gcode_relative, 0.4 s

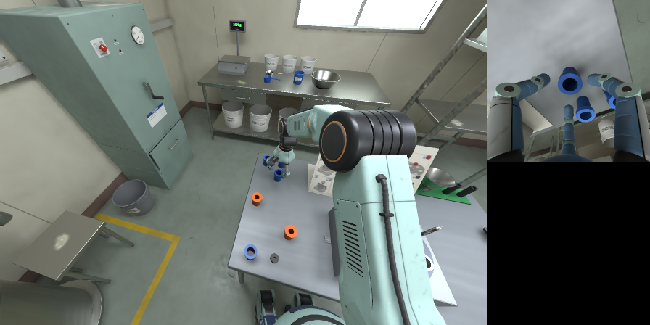R 563 75 86, -1 0 -100, 94 33 -1, 67, tips 0 -41 147, 36 21 146, -36 21 147. Base. Camera 51 216 706, 66 5 -75, 7 -100 0

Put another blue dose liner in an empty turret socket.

G91 G1 X3.7 Y-1.5 Z-21.1 A0.0 B0.0 C0.0 S67.1
